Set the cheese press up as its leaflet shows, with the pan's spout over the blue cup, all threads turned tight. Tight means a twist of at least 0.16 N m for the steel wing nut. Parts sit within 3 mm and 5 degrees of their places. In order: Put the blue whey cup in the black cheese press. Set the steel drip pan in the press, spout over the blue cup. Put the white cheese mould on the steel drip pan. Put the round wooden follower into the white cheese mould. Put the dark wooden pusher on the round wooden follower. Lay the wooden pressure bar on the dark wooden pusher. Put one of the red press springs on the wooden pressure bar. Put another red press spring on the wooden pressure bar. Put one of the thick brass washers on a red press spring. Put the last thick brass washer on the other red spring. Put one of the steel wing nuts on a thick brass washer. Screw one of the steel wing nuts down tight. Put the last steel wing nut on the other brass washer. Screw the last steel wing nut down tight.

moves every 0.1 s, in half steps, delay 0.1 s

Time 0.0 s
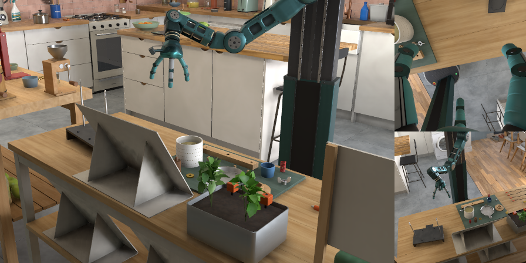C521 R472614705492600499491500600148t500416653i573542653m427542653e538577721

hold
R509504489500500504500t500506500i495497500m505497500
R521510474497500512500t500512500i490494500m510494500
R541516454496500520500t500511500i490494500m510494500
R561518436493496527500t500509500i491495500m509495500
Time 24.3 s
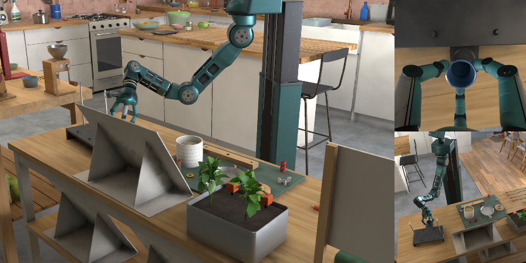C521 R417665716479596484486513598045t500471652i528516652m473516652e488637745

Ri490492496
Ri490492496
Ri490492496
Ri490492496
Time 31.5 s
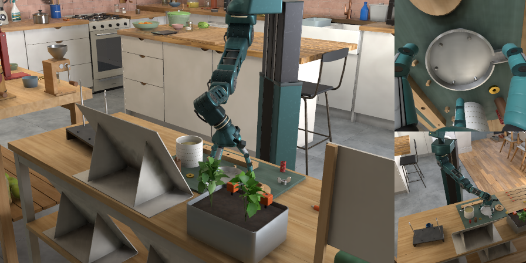C521 R525671609500600501400500498148t500416652i573542652m427542653e525608671

R500516500498500500500
R500506500
hold
hold
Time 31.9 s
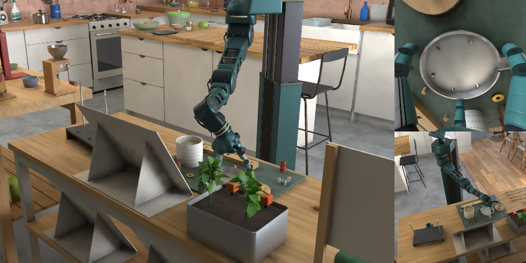C521 R525675609500600500400500498148t500416652i573542652m427542653e525608671

Rt500503500i497498500m502499500
Rt500505500i495497500m504498500
Rt500505500
Rt500504500i496498500m503498499
Rt500503500i496498500m503498499
Rt500503500i496497500m503498500
Rt500503500i496498500m504498500
Rt500503500i501500500m504497500
Rt500498500m501499500
Rt500504501i491495502m507496502
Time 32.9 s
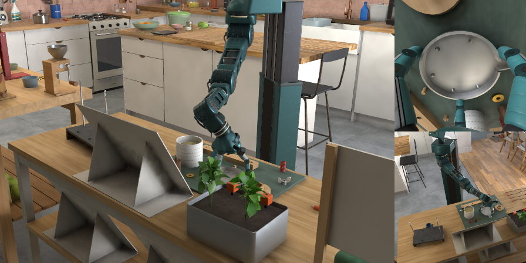C521 R525675609500600500400500498135t500424653i566538652m435537652e525608672

Rt500511502i482490502m515491503
Rt500517502i476486502m522487503
hold
Rt500515502
R500498500
R500494500500506500500
R500488500500514500500
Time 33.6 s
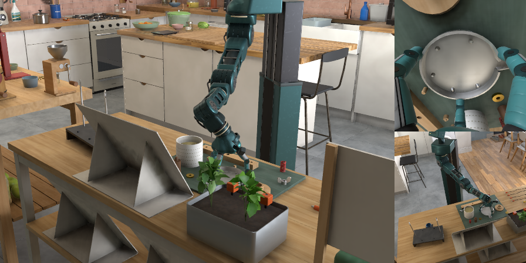C521 R525675609500600500400500499131t500426653i564537652m436537653e525608672

R498486500500524500500
R498486500498532500500
R498490500498536500500
R498490502500538500500
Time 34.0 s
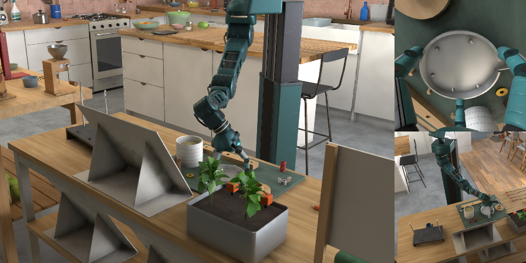C521 R524672609500600500402500518131t500426653i564537652m436537653e525617676

R496490500500538500500
R496492500500538500500
R496494500500538500500
R498492502500538500500
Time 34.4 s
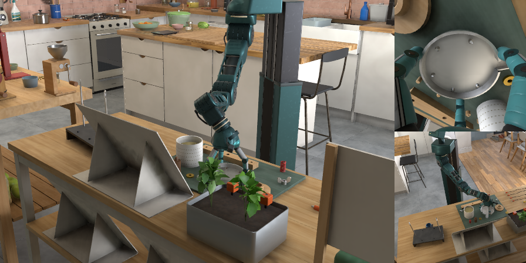C521 R524671609500600500410500544131t500426653i564537652m436537653e526622680

R500492502500538500500
R500492500498538502500
R502492500500538502500
R504494500500538500500
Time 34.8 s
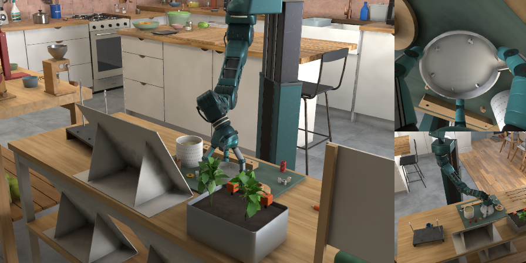C521 R523670609500600500426500567131t500426653i564537652m436537653e528628683

R506496501500536500500
R506500501500536500500
R504502500498536500500
R504506500498534502500
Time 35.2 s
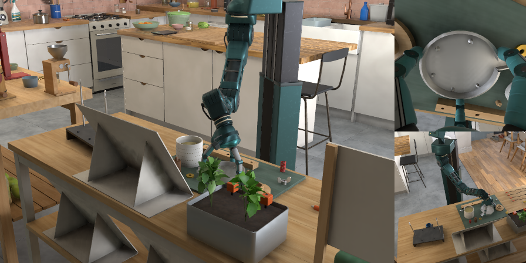C521 R524669609500600500447500585131t500426653i564537652m436537653e531631685

R502506502500526502500
R502504500500518500500
hold
hold
